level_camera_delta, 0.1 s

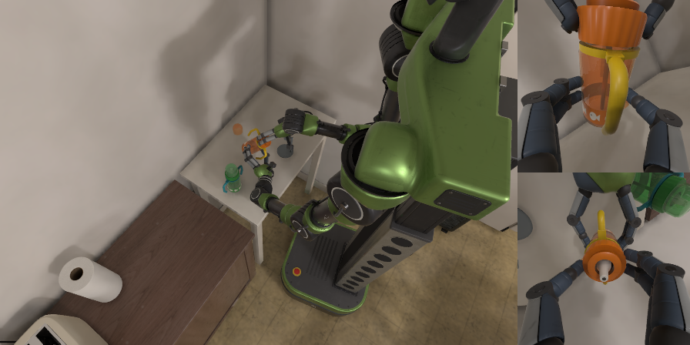R 8 1067 785, -65 74 14, -67 -49 -56, 52, tips 0 -34 145, 12 35 146, -12 34 146. L -45 1134 788, -37 -30 88, 70 53 48, 55, tips 0 36 145, 12 -37 146, -12 -36 147. Camera 2048, -2 86 50, 100 2 0

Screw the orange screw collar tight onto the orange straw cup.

R499500500454552509485t500511498i500491499m500492499 L501500500500500500485t500476495i500520495m500521496
